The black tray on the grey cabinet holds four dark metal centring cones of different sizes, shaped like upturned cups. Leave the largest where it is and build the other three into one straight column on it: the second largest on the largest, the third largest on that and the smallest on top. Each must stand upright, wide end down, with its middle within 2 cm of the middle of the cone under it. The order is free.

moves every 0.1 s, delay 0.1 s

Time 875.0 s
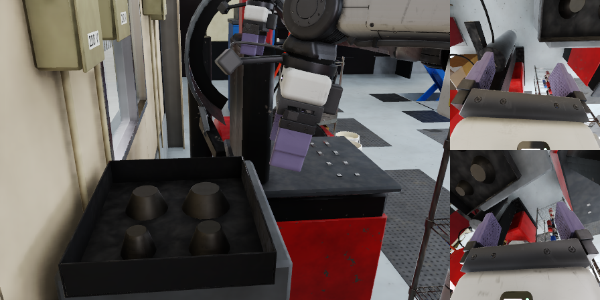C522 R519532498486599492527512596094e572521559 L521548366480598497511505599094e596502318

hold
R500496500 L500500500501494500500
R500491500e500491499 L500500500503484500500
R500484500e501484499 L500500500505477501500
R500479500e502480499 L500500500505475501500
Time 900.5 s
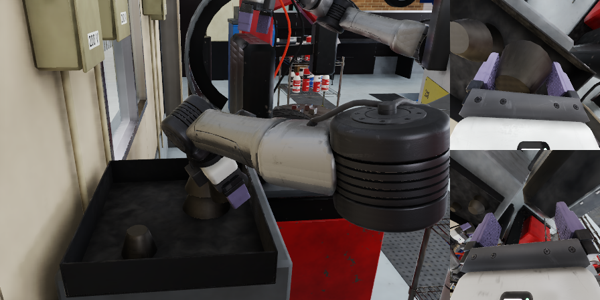C522 R522522541484599497558511581094e593510579 L503584412531585542554521418079e539534329

L487494526494488512500e489488514
L488495526494489513500
L489495526493489513500
L488493526493488513500
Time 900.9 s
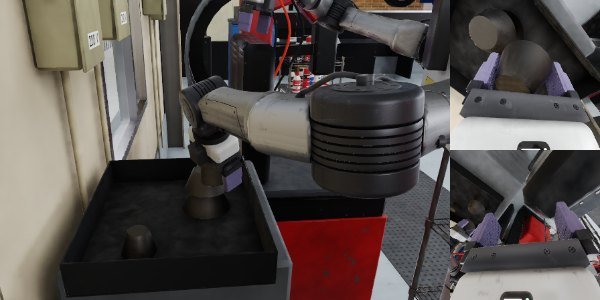C522 R522522541484599497558511581094e593511579 L498582423508593536563523426079e535529335

L488494526494488513500
L489495526494489513500
L489499526494490511500
L489503526495491510500
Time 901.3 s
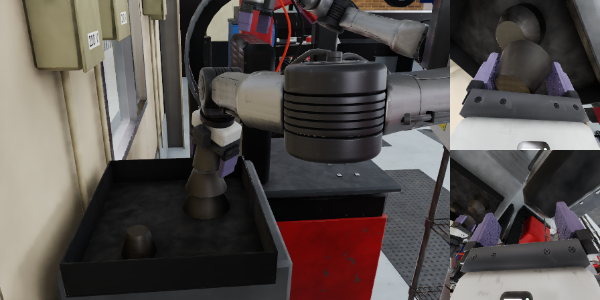C522 R522522541484599497558511581094e593510579 L494581434486595527570529435079e529525345

L491508521
L495511515499498502500
L498507508
hold
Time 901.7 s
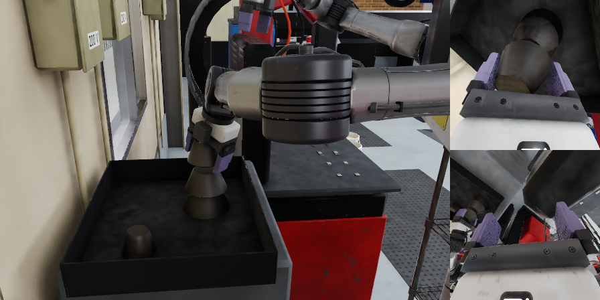C522 R522522541484599497558511581094e593510579 L490584443475595521572532439079e524526356

hold
L500499499
hold
hold
L500505500
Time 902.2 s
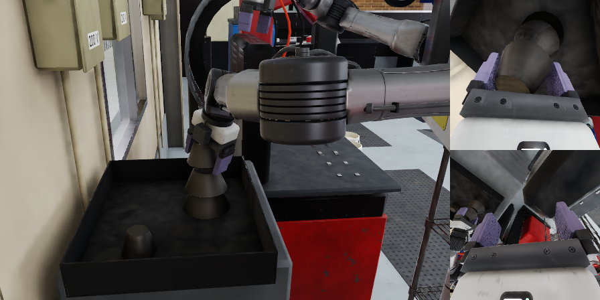C522 R522522541484599497558511581094e593510579 L490585443475595521572532439079e524526356

L501511501
L501513501
L500509501500500501515e499501502
L499505500
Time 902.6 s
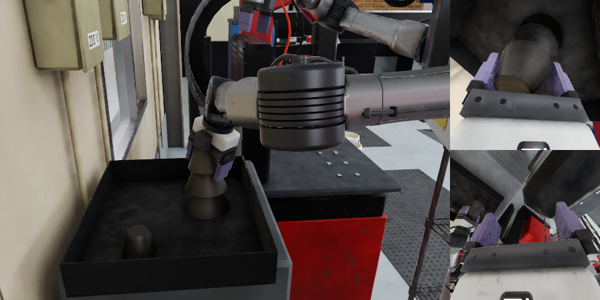C522 R522522541484599497558511581094e593510579 L490589444475595521573532439079e524528357

L500501500500500500500
hold
hold
hold
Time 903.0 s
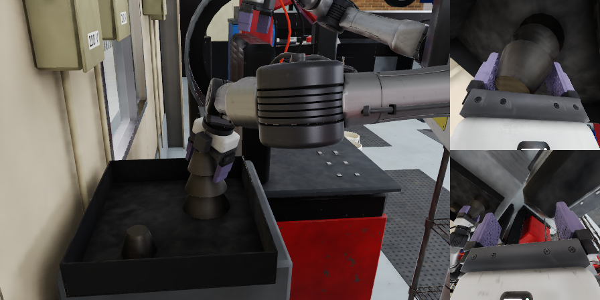C522 R522522541484599497558511581094e593510579 L490590444475594521572533439079e524528357

hold
hold
hold
hold
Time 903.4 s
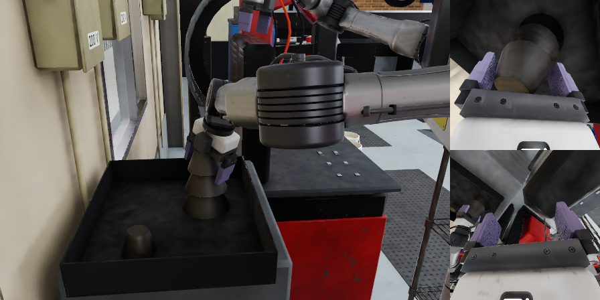C522 R522522541484599497558511581094e593511579 L490590444475595521572533439094e524528357

L500500500
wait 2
L502493498
L504485496
L505475495
L505470494500499500500
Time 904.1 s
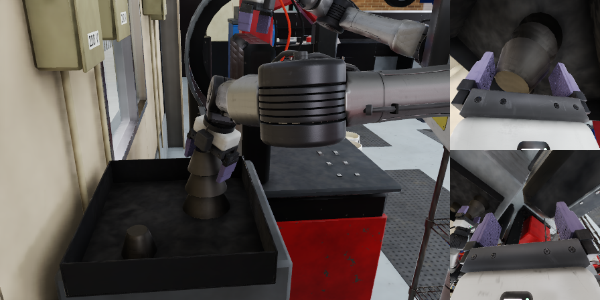C522 R522522541484599497558511581094e593510579 L491587443475595521572533439094e524527356

L499467489500495500500
L491471483500490499500
L483486474500485499500
L478502466500482499494
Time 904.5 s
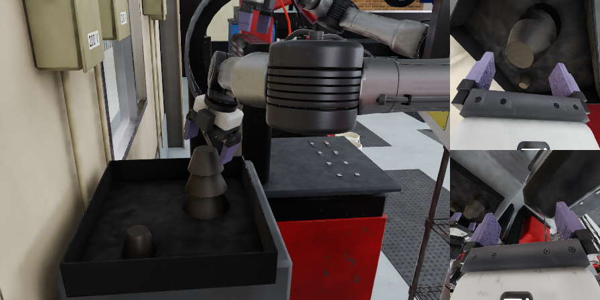C522 R522522541484599497558512581094e593510579 L491575439474595519576532444094e526521352

L476511462499480499500e507502485
L476512461499480499490
L475512462500481499500
L476512462500481499492
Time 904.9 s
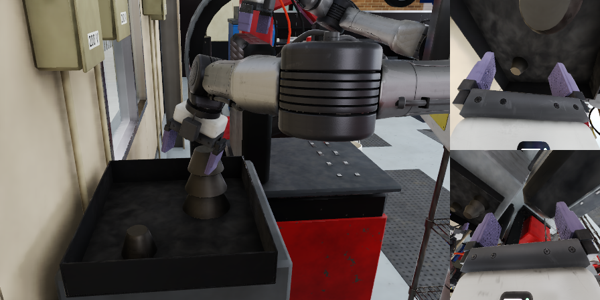C522 R522522541484599497558512581094e593511579 L480578422471595510590531470084e530522344

L476513462499480499500
L477515464499480499500
L478522470500481500500
L480528477500483500500
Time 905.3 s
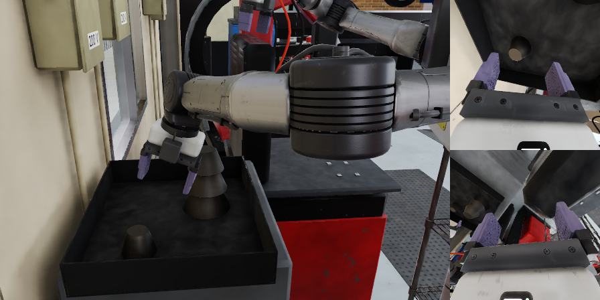C522 R522522541484599497558512581094e593511579 L471582409471596502595529493080e531525342

L485529487499490500500
L490524494499496500497e497508506
L495514499e498503504
hold
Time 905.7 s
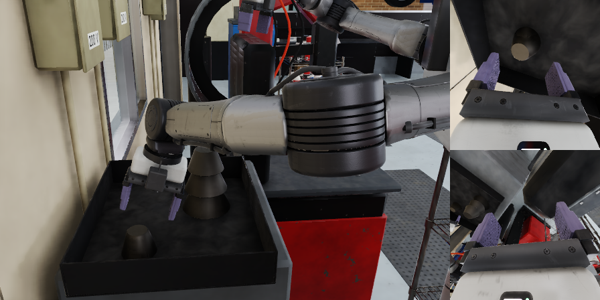C522 R522522541484599497558511581094e593511579 L464594402471596497595529508079e530530344

hold
hold
hold
hold
L497509499500500500494
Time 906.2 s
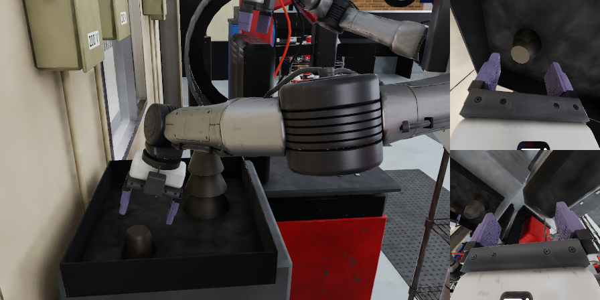C522 R522522541484599497558512581094e593511579 L464595402471596497595529508077e530530344

L493519498500500500490
L492526498
L492525499
L493521499
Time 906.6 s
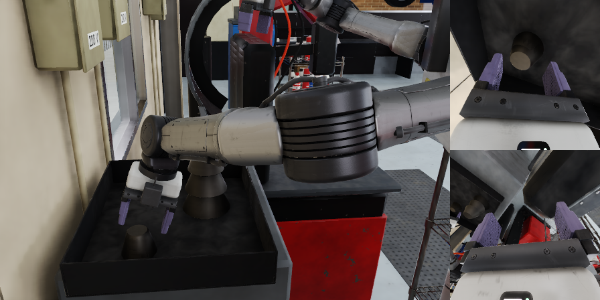C522 R522522541484599497558511581094e593511579 L462601402471596497595529508067e529533346

L495516499
L498509499
hold
hold
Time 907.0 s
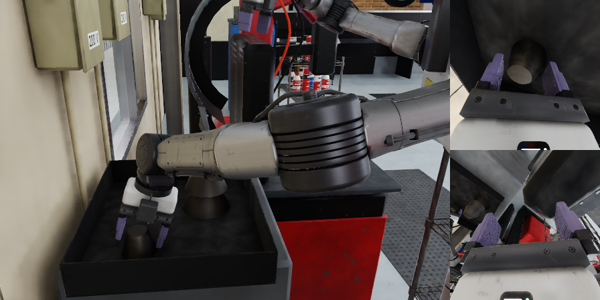C522 R522522541484599497558511581094e593511579 L460608401471596497595529508067e528537348

L500499500500500500488
hold
L500500500
hold
hold
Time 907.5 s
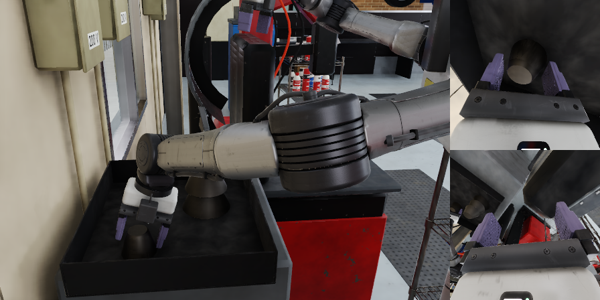C522 R522522541484599497558511581094e593511579 L460608401471596497595529508061e528536348

hold
L500500500500500500490
L500501500500500500490
L499503500500500501490
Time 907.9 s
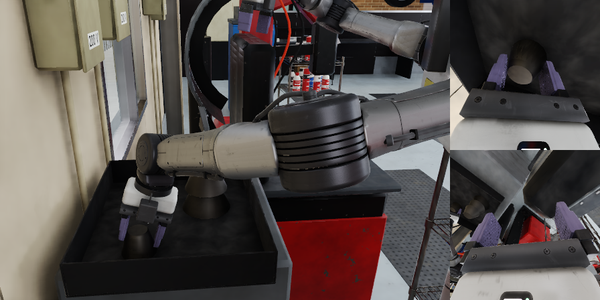C522 R522522541484599497558512581094e593511579 L460607401472596497596528508054e528536348

L500502501500500506490
L501500501499500511490
L499500502499500516500
L494499503499500518500
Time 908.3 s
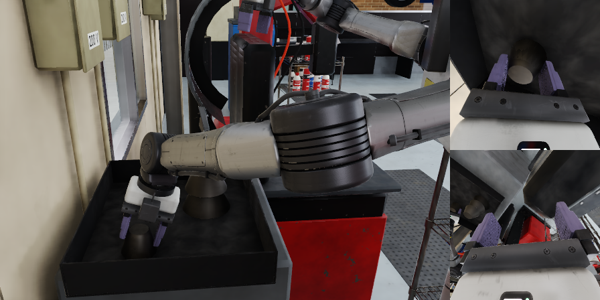C522 R522522541484599497558512581094e593511579 L460607401466594497594534507054e529536347

L490499505499500519500
L487499506498500520500
L485500507498500520500
L484500507498500520500e498508507
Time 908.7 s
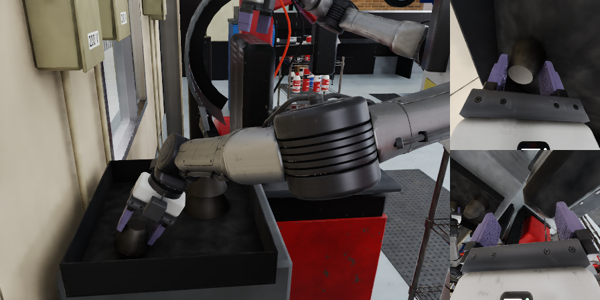C522 R522522541484599497558512581094e593511579 L457605403444583495582556507054e529537345

L483501507499500520500
L483501508499500520500
L484502507499500518500
L485504509499500516500e490496521
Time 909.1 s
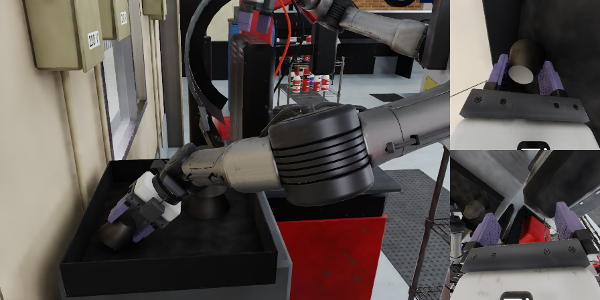C522 R522522541484599497558511581094e593510580 L450604406424564493564577505053e529541348

L485503506499500512500e486482526
L487503502e490486519
L491502498500500501519e497495507
L495500498
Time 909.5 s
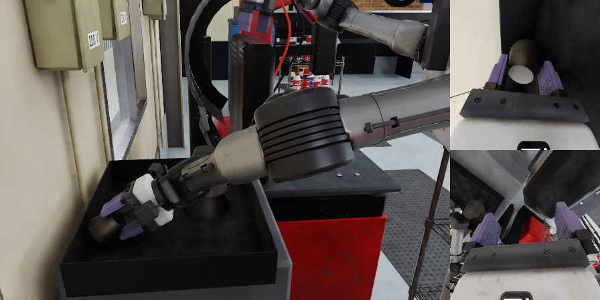C522 R522522541484599497558511581094e593511579 L445604409414550493550586504053e525537355

L497498499
L496496499
hold
L499498500
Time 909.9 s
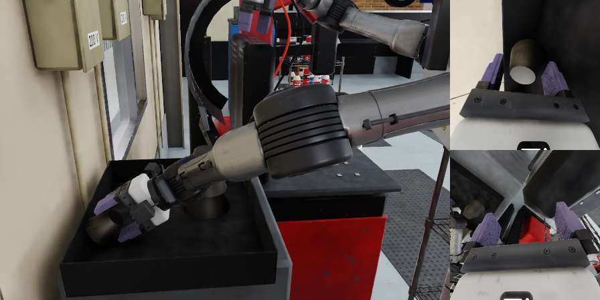C522 R522522541484599497558511581094e593510579 L443603408414551493550586504072e525536356

hold
hold
L502501500507496501500
L503502501516491502500
L503502500530482503500e504513494
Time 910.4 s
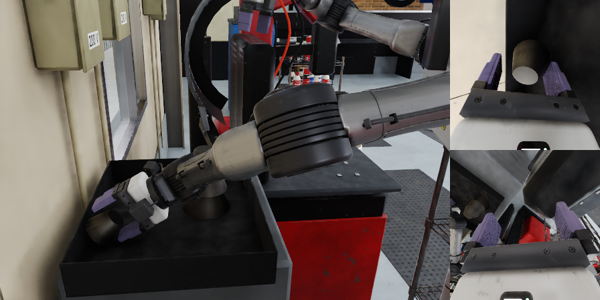C522 R522522541484599497558511581094e593510579 L443602408414550493550586508072e525537356

L501501500542475504507e502508497
L500500500549472505500e501502498
L500500500550471505500e500501500
L500499500551471505500e500500500
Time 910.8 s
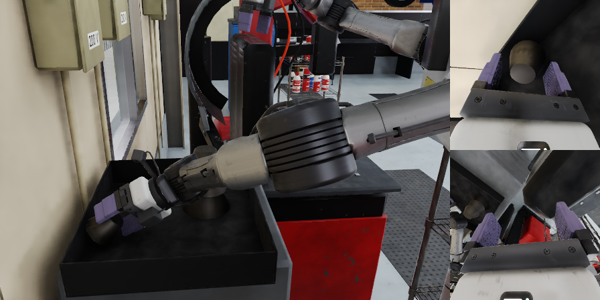C522 R522522541484599497558511581094e593510579 L444603408414550493531563572072e526540354

L499501500549473503500e501499498
L498503499536484498500
L496505498523497492500e504498490
L495506497517505490500e504495489
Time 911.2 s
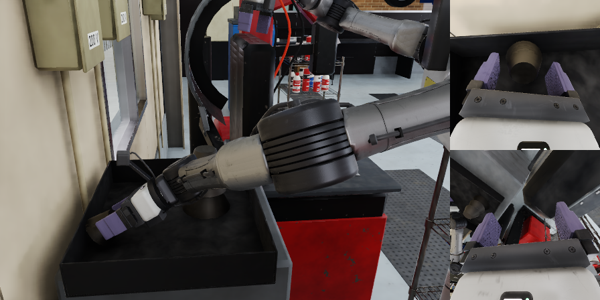C522 R522522541484599497558511581094e593511579 L443603408415552496504514599079e526540353

L494505498516506490500
L494506498515506490500
L494506500514506490500
L492507500509504494500
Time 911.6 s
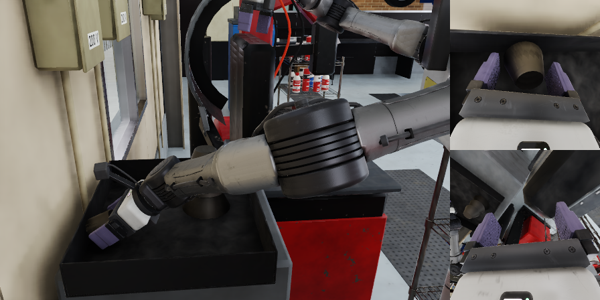C522 R522522541484599497558511581094e593510579 L441606408424563515511490599079e528539349

L492507501
L495506502
hold
hold
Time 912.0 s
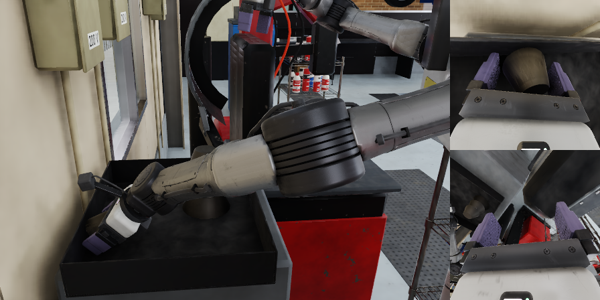C522 R522522541484599497558511581094e593510579 L438609408428566523513481597079e527540351

L500500500500500500474
L500500500
hold
hold
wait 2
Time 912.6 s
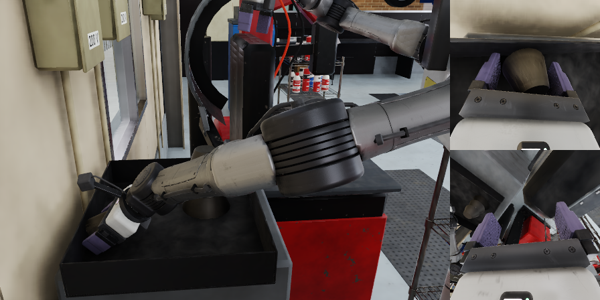C522 R522522541484599497558511581094e593510579 L438609408428566523513481597072e527540351

hold
hold
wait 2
L503489500
L507478500500500499500
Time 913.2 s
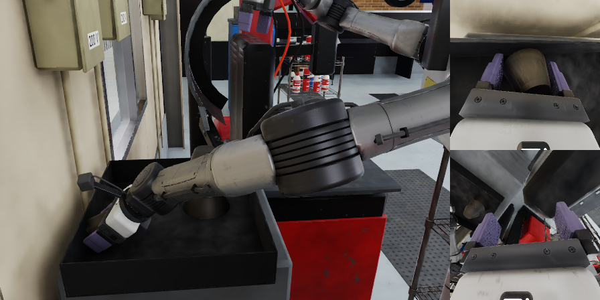C522 R522522541484599497558511581094e593510579 L438609408428566522513481597067e527540351

L510463501502498496500e503470488
L513456501503495492500
L515451501504492488500
L517453502505491486500
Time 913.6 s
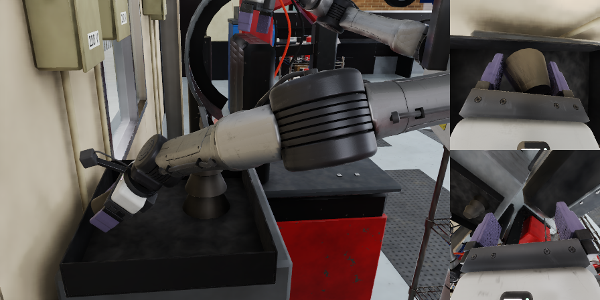C522 R522522541484599497558512581094e593510579 L443594408432570521507478597067e528530347

L519454505506491485500e504469495
L522458510506490484500e504473497
L528465518506490484500e502478501
L533474525506490484500e499483506
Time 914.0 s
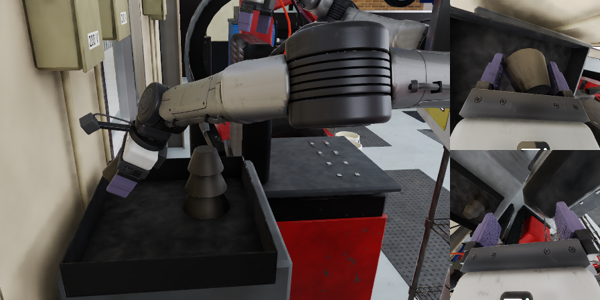C522 R522522541484599497558512581094e593510579 L452578411446582518488471595067e530518344

L536484531506490484500e497487510
L536488533506491485500e496488512
L537490534506491485500
L537490534505490484500
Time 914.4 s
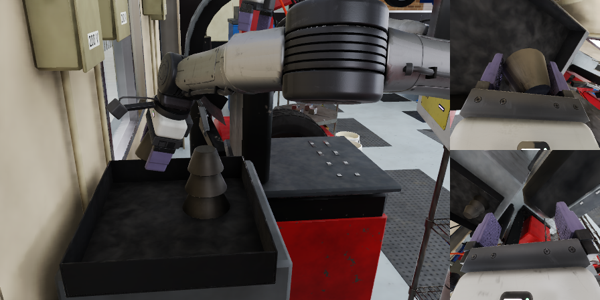C522 R522522541484599497558511581094e593510579 L467572423462591519469469590067e529512347

L538491535505490484500
L537491535506491485500
L535495533505492488500
L531500529503494491500e495495516
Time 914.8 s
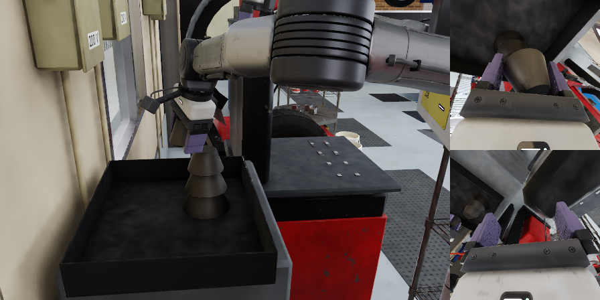C522 R522522541484599497558511581094e593510579 L482569436480595522451471582067e527510353

L524507522
L515510514
L507507507501500500500
hold
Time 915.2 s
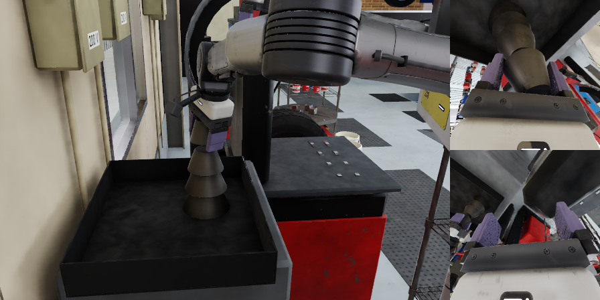C522 R522522541484599497558511581094e593510579 L491573444484596522446473580067e525510358

hold
hold
L499505499
L498511498
L499512498
